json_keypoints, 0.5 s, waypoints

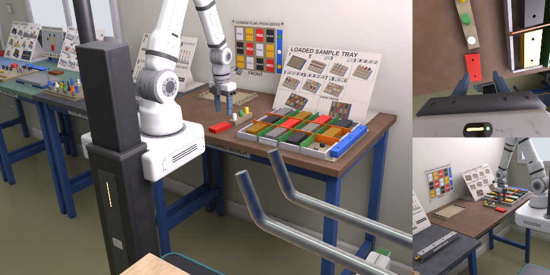R 393 -23 89, 0 -1 -100, -17 -99 1, 54. Base. Camera -914 -978 673, 71 58 -40, 61 -79 -6
{"arm": {"points": [393.1, -22.1, 209.1, 399.7, 12.9, 88.8, 387.3, -59.8, 89.5]}, "base": [0.0, 0.0, 0.000]}

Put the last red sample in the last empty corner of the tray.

{"arm": {"points": [393.1, -0.6, 178.5, 399.3, 35.4, 58.4, 386.5, -37.3, 58.6]}}
